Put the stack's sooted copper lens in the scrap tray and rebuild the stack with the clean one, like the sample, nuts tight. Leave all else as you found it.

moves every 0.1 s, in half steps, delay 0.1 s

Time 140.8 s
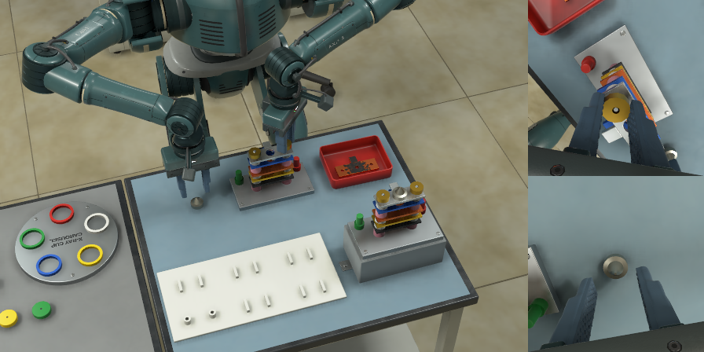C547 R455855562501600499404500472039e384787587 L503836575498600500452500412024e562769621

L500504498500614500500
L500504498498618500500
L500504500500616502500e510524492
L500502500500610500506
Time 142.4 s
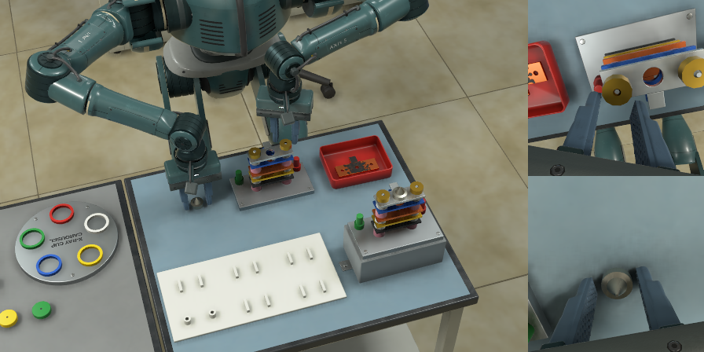C547 R455865562501600499404500473036e386791586 L503836579499600501402499518031e566776620

L495502453
L515502483
R500500500500500500495 L525500523
L518500552e539488526
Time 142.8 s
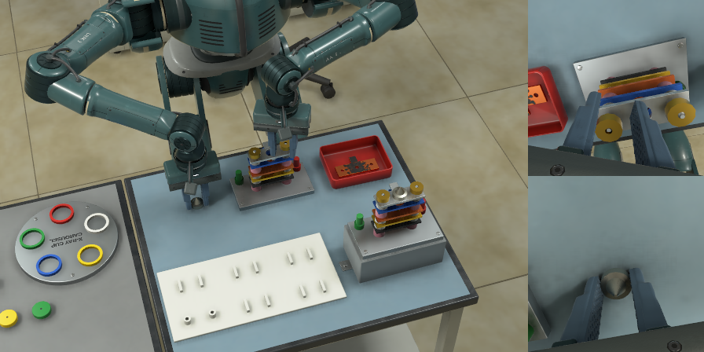C547 R455865562501600499404501473027e385791586 L503836570499600501402499519030e562778617

L509500562e531484526
R500494502 L504500550
R500468500 L488500514
R500440502 L479500476
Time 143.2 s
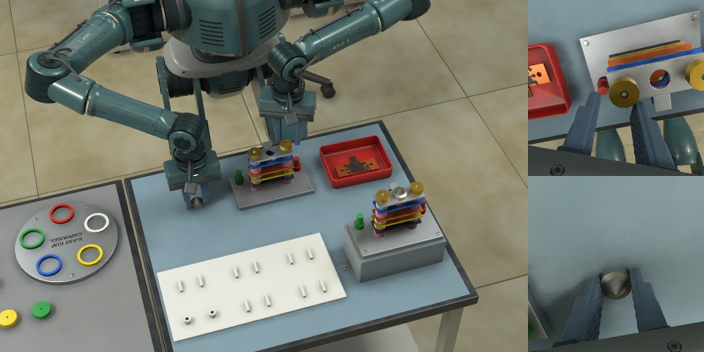C547 R455865562501600499404500473027e385791586 L505836580499600500402499518030e568776621

R496426507500502500500e490464514 L480500450
R491430512502506500500 L485500438
R485448517502520500500 L497500454
R484466521500532500500 L515500483
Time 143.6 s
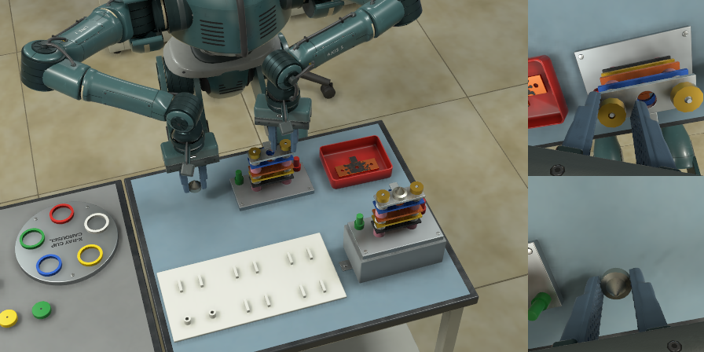C547 R455851564501600499403500475027e383785588 L502836572499600501402499518030e562777617

R483478525500538500500 L523502522
R481482526500538500500 L518500552
R479484528500538500500 L509500562e531484524
R481482528500540500500 L504500550
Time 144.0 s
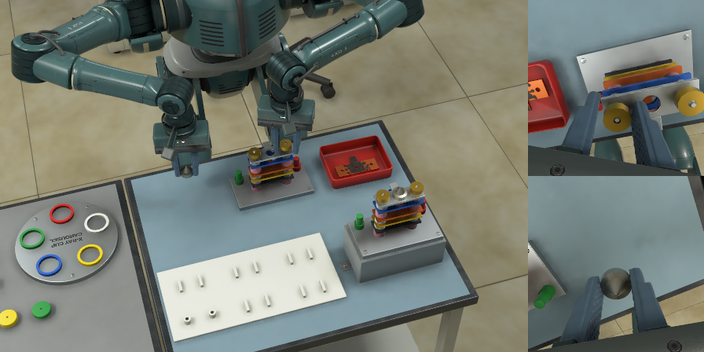C547 R450846568501600499400501500027e379783592 L504836575498600500402498519031e565778619

R480482522502540500500 L488500515
R480482515502538500500 L479500478
R482482506500538500500e486490515 L480500450
R485480500500538500500e490486514 L485502438
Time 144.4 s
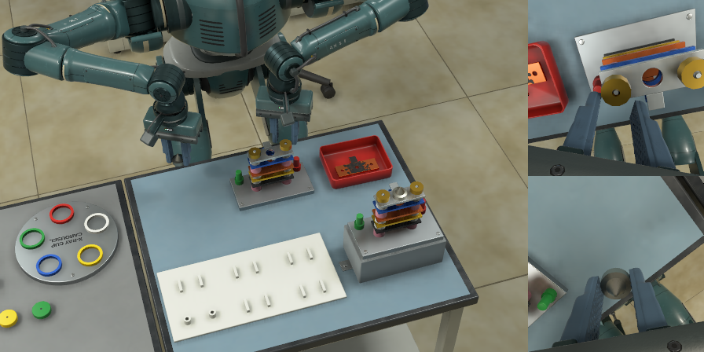C547 R446842573501600500404501529027e374782596 L503836579499600501402499518031e566776620

R485480492500540500500 L495500453
R486482488500540500500 L513500481
R491484485500538500500 L525500523
R494486484500538500500 L520502552
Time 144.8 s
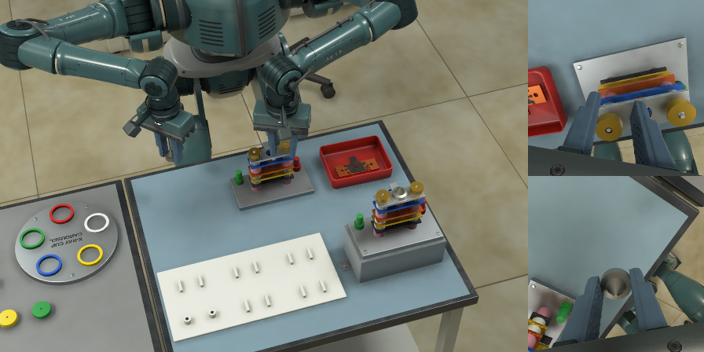C547 R443838572501600499416501555027e372780598 L503836570499600501402499519030e561778617

R494486482500538500500 L509500562e531486524
R497484481500538500500 L504500550e518486517
R498484477500538500500 L490500514e496492501
R494486474500538500500 L479500478
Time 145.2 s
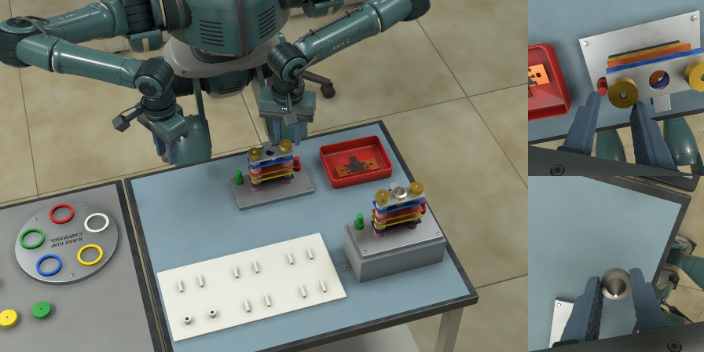C547 R442835568501600499435501576027e372779598 L505837580499600500402499518030e568776621

R495486470500538500500 L480500450
R496484468500538500500 L485500438
R496484468500536500500e511486499 L497500454
R495486472500532500500e511486499 L513500483
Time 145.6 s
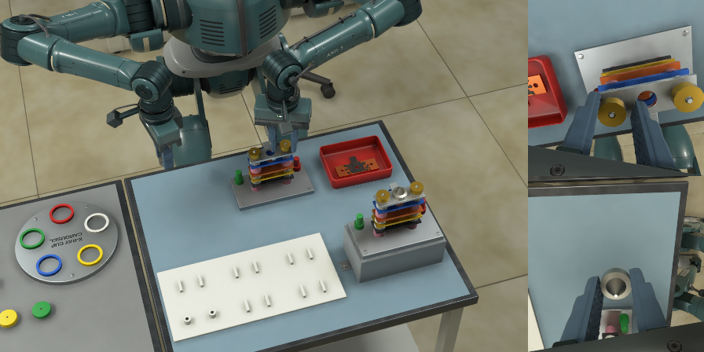C547 R441832562500600500458501591027e374777598 L502837572499600501402499518030e562777617

R500490484498520500500 L523500522
R501496494 L518500552
L509500562
L504500550e518486517
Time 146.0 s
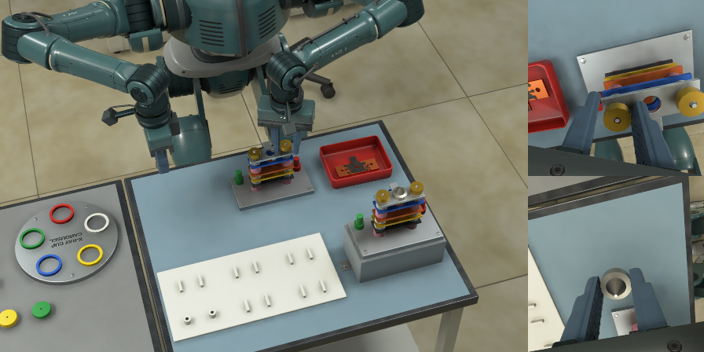C547 R440830558501600499473501596027e375776598 L504837575498600500402498519031e565777619

L488500514
L479500478
L480502450
L485500438
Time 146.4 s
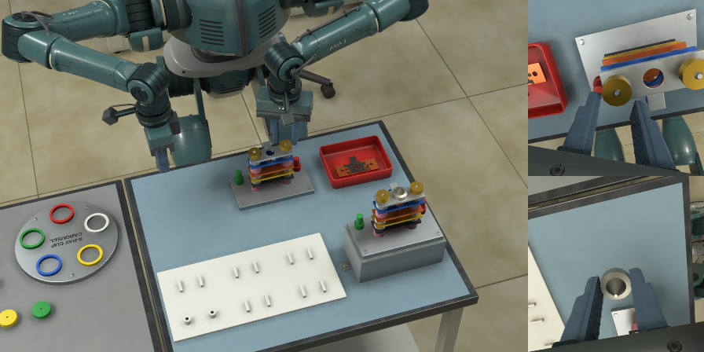C547 R441830558501600499473501596027e375775598 L503837579499600501402499518031e566776620

L495500453
L515500483
L525500523
L518500552e537488526
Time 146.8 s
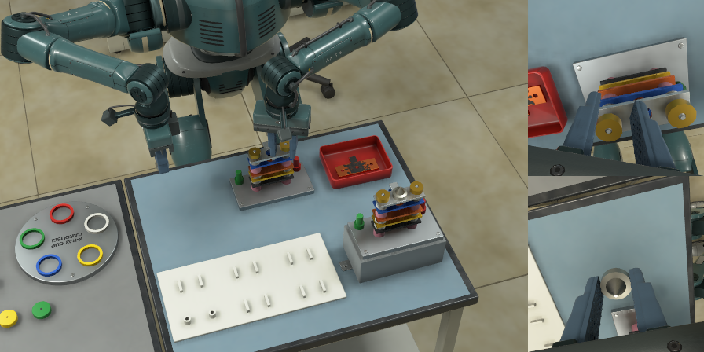C547 R440830558501600499473501596027e375775598 L503837570499600501402499519030e562778617

L509500562e531484526
L504500550
L488500514
L479500478
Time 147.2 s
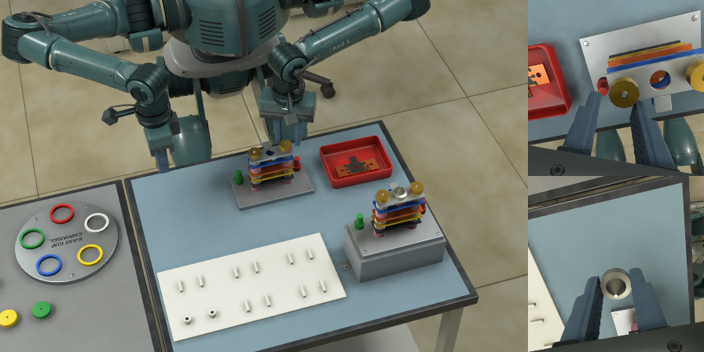C547 R441830558501600499473501596027e375776598 L505837580499600500402499518030e568776621

L480500450
L485500438
L496500451
L513500481
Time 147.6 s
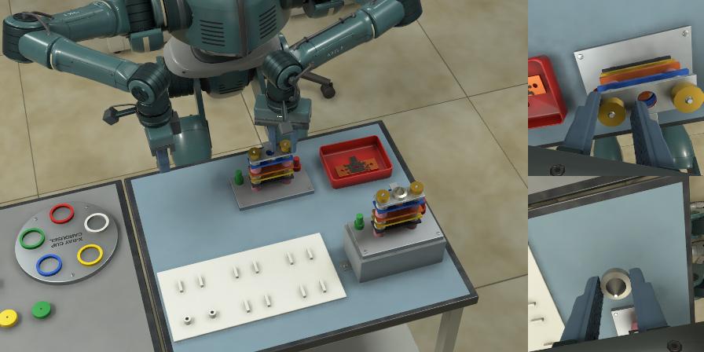C547 R441830558500600499473501596027e375776598 L502837573499600501402499518030e562778617

L523502522
L518502552e539486526
L509500562e532480527
L505500553
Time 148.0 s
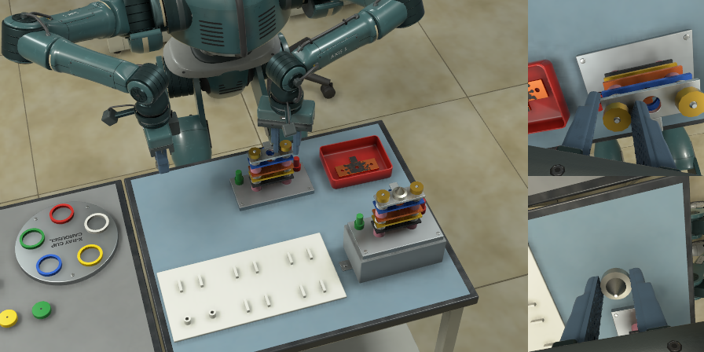C547 R440830558501600499473501596027e375776598 L504837575498600500402498519031e565777619

L500500531
L497500512
hold
hold
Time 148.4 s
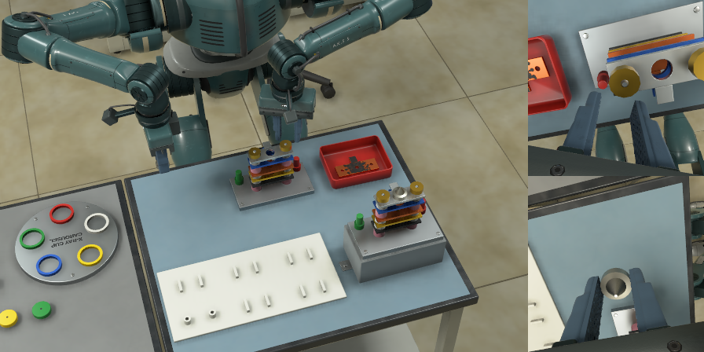C547 R441830558501600499473501596027e375776598 L505837582499600500402499518030e568776622

L490500483
L480500464
L479500445
L485500438
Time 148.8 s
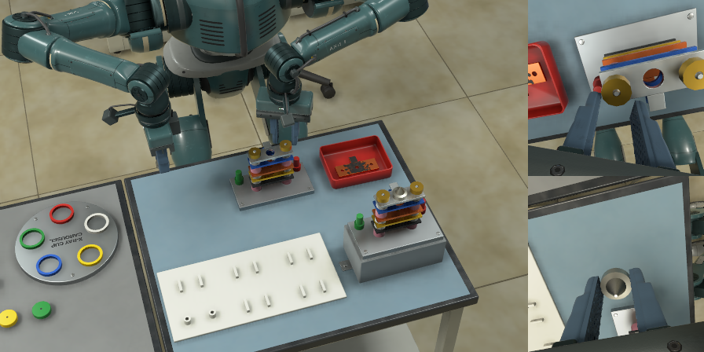C547 R441830558501600499473501596027e375776598 L503837579499600501402499518031e565776620

L497500456
L515500483
L525502523
L518502552
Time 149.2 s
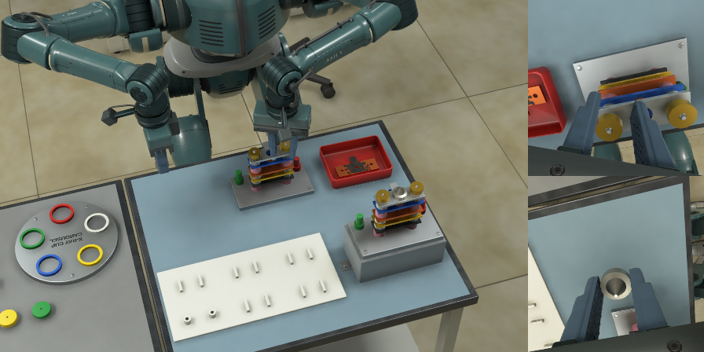C547 R440830558501600499473501596027e375776598 L503837570499600501402499519030e562778617

L509500562e531484524
L505500553e520484519
L496500526
L489500501
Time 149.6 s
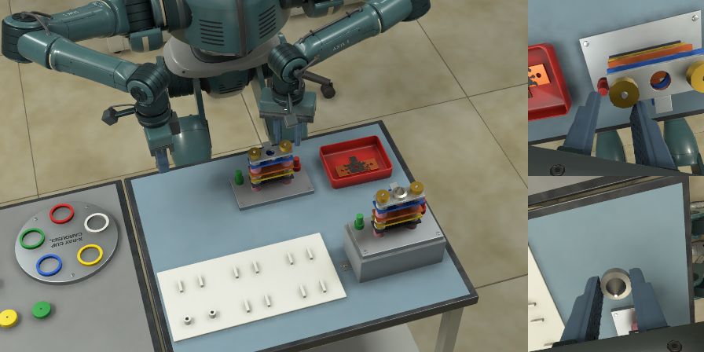C547 R441830558501600499473501596027e375776598 L505837580499600500402499518030e568776621

L491500487
L491500485
L491500485
L490500483
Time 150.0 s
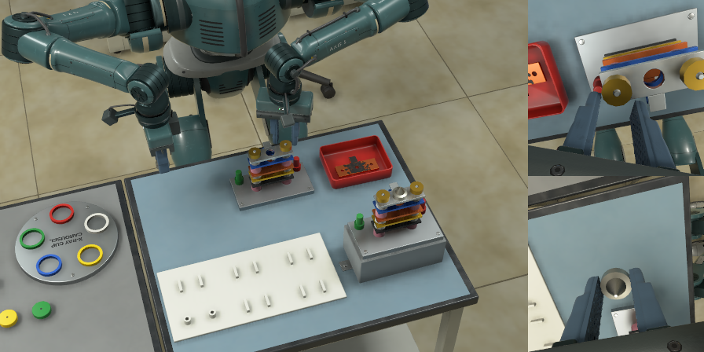C547 R441830558501600499473501596027e375776598 L503837579499600501402499519030e566776620

L487500462
L485500445
L497500454
L513500483
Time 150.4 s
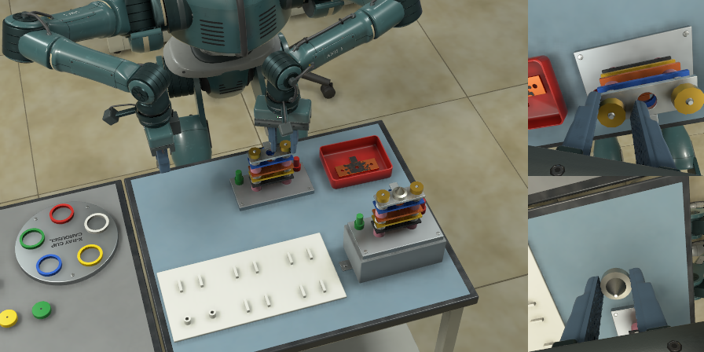C547 R441830558501600499473501596027e375776598 L502837572499600501402499518030e562778617

L523500522
L518500552e539486526
L509500562e531480526
L505500555e522486520
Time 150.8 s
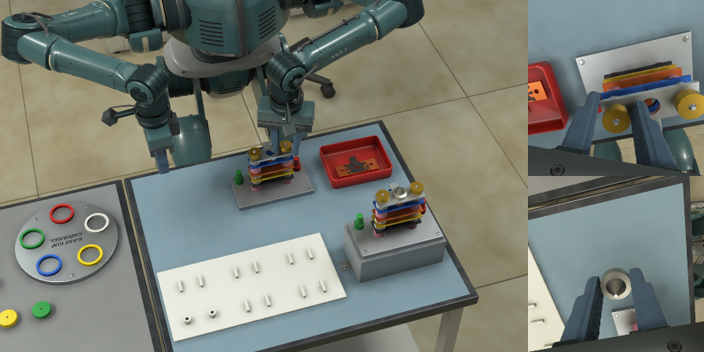C547 R440830558501600499473501596027e375776598 L504837574498600500402498518031e565777619

L497500528
L492500500
L491500487
L491500485
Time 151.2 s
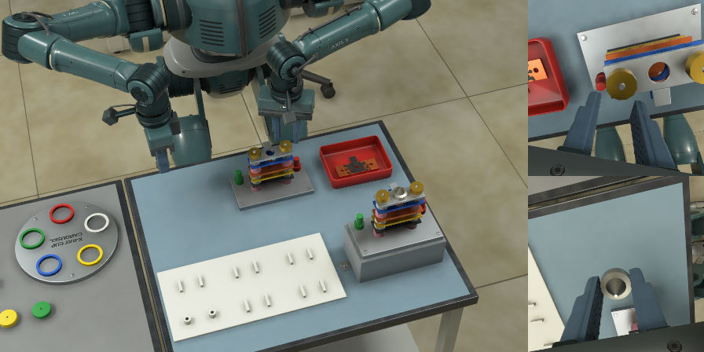C547 R441830558501600499473501596027e375776598 L504837581499600500402499518030e567776621

L491500487
L493500486
L497500481
L500500475
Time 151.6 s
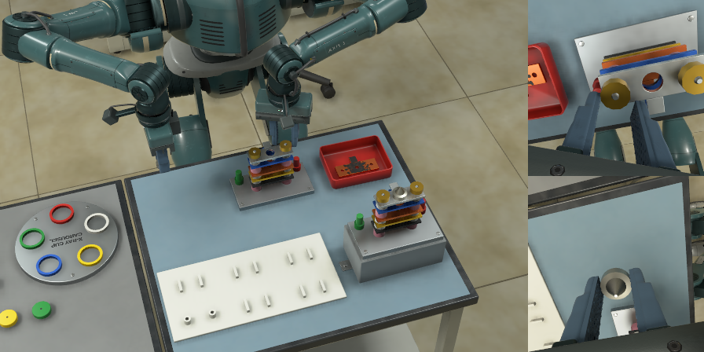C547 R441829559501600499473501596027e375776598 L503837579499600501402499518031e565776619

L501500480
hold
hold
hold
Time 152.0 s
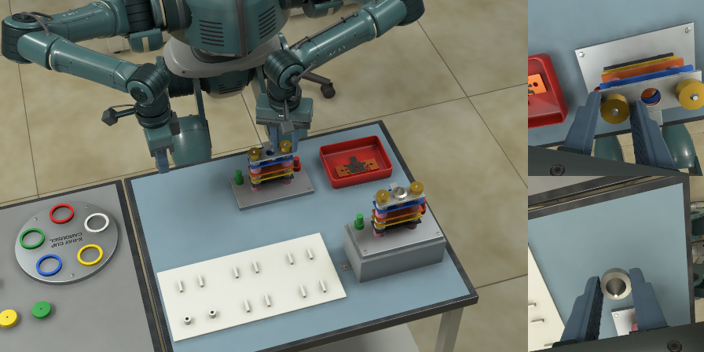C547 R441830558501600499473501596027e375776598 L503837575499600501402499518030e564777619

hold
L500500500500500500487
hold
hold
hold
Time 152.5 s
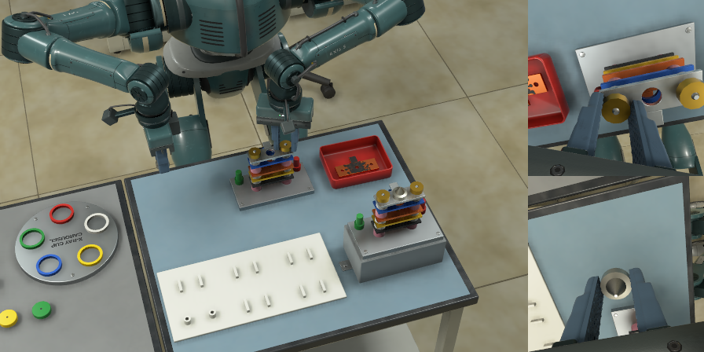C547 R441830558501600499473501596027e375776598 L503837575499600501402499518025e565777619

L500500500500508500500
L498500500500548500500
L498500500500590500500e503512497
L498500500500612502500
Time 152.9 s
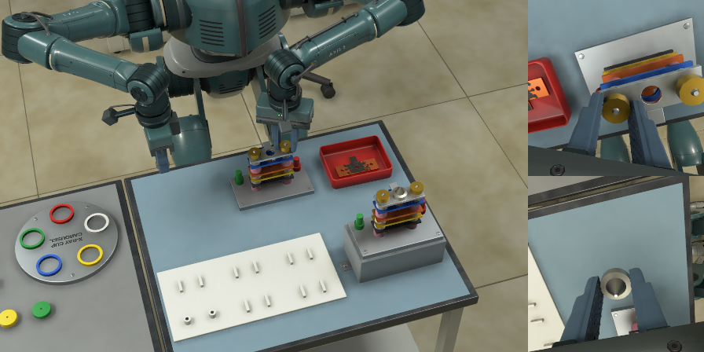C547 R441830558501600499473501596027e375776598 L503837575499600501405499531025e565778618

L500500500500616502490
L500500500500616502500e505520495
L500500500500614500500
L500500500500466500500
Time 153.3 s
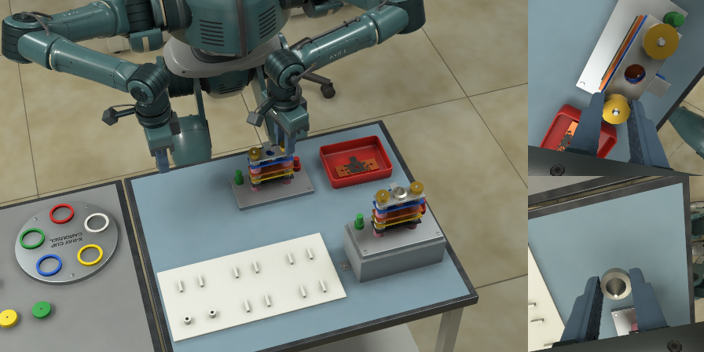C547 R441830558501600499473501596027e375776598 L503837575499600500457499590023e566782617

hold
hold
hold
hold
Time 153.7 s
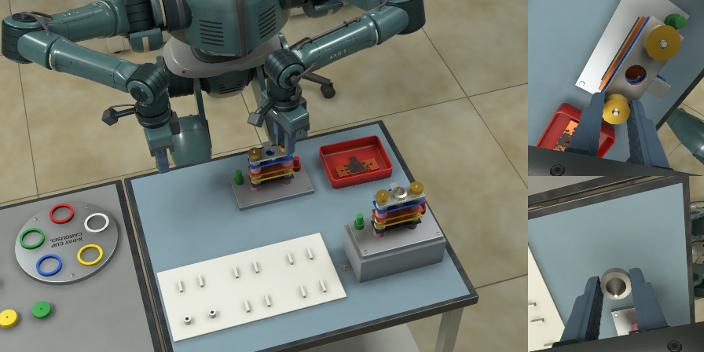C547 R441830558501600499473501596027e375776598 L503837575499600500445499583023e566782617

L500500500500498500513
hold
hold
hold
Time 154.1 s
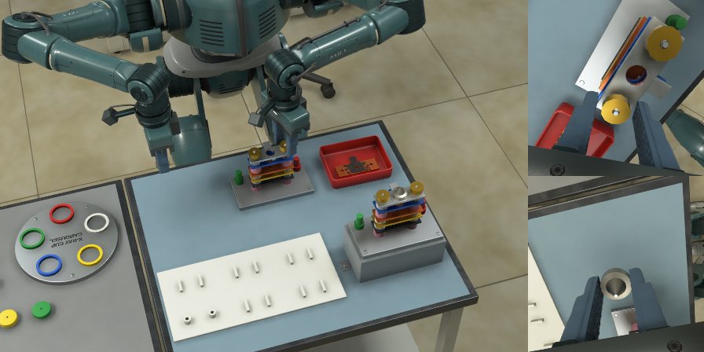C547 R441830558501600499473501596027e375776598 L503837575499600500444499583036e566782617

R510500502 L500490500
R531498510 L500466500
R556496516 L509446504500498500540
R577494523 L533438517500490500540e522468526
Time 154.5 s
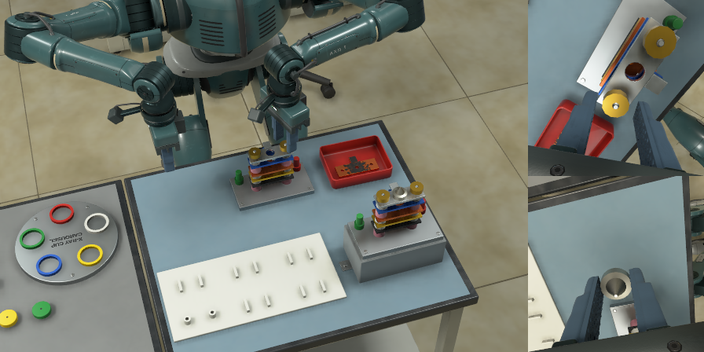C547 R445829560501600499473501596027e377775597 L503833575499600500444499583036e566781618

R592494527 L557446527500480500540e543470542
R596492528 L575468537500474500535e561484553
R596492528 L584486542502472500500e570498557
R596492526 L590492545502470500500e571502563
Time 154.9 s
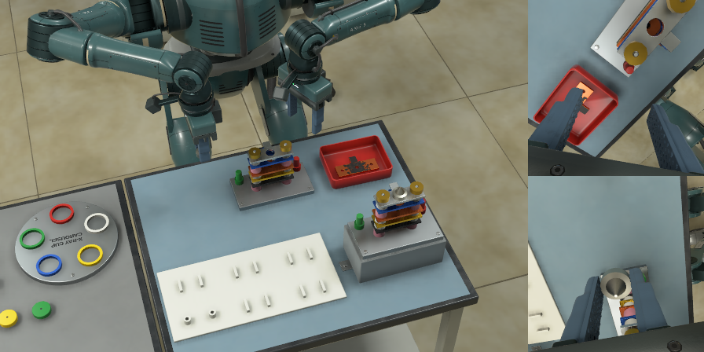C547 R464828565500600499473501596027e390770591 L516824581499600500432499574067e574776625

R596494528 L588492545500470500500
R594496528 L586492544500470498500
R592498527e584486494 L577492538502474499500
R583508523 L559496529502480500500
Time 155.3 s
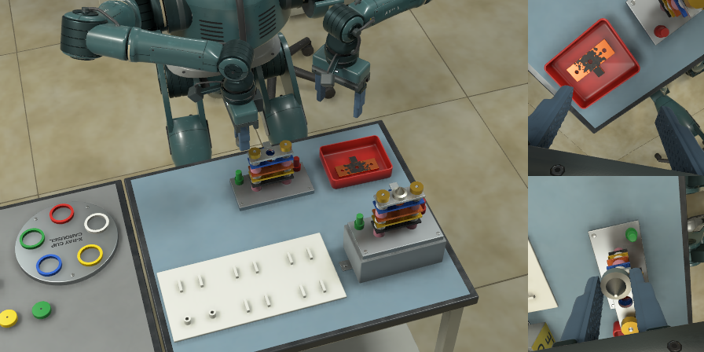C547 R484827571500600499473501596027e408767588 L535822590499600500418499557080e588777639

R565520519 L538498520500488500500
R536534511 L516498508500494498500
R516534504 L504498501
R504520499
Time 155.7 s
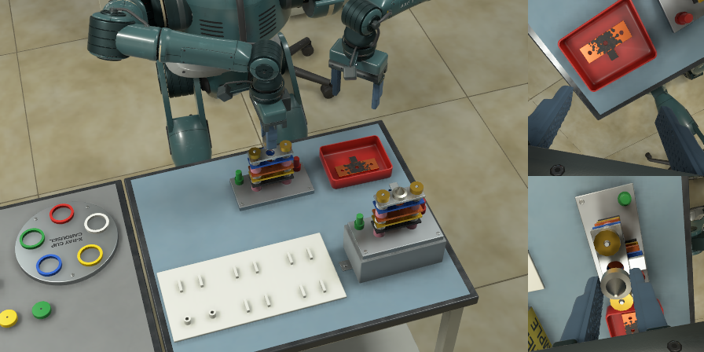C547 R496832574501600499473501596027e421767586 L542821594499600500414499550080e594778646

R500506500
hold
hold
R500500500
R500504500
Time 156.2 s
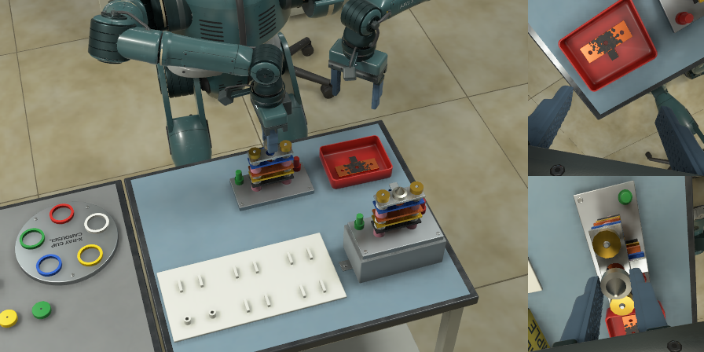C547 R496834574501600499473501596027e421768586 L541821594499600500414499550080e594778646

R500508500
R498510500
R498510500
R498510500
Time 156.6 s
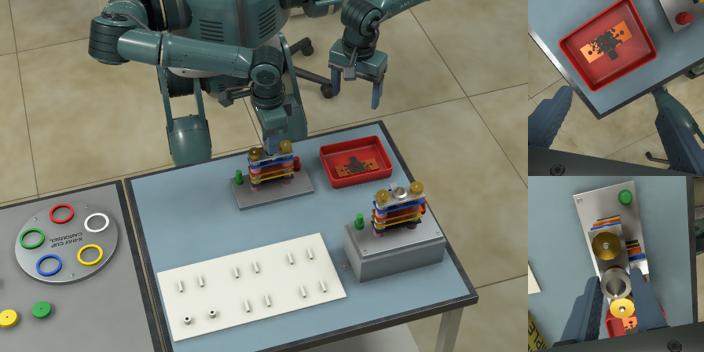C547 R496835574501600499473501596027e421769585 L541821594499600500414499550080e594778646

R500510498
R500510498
R500510500
R500510500
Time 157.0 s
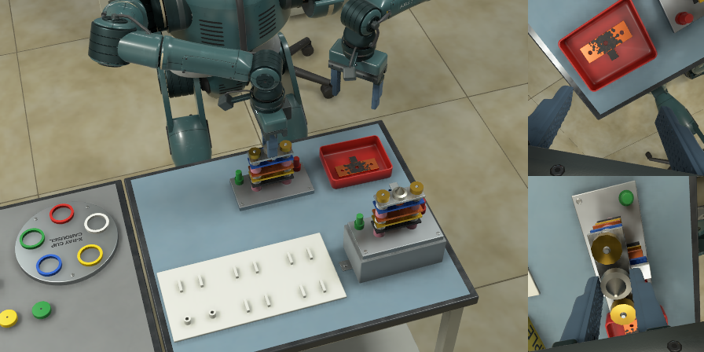C547 R496837574501600499473501596027e421770585 L541821594499600500414499551080e594778646

R500508500
hold
hold
hold
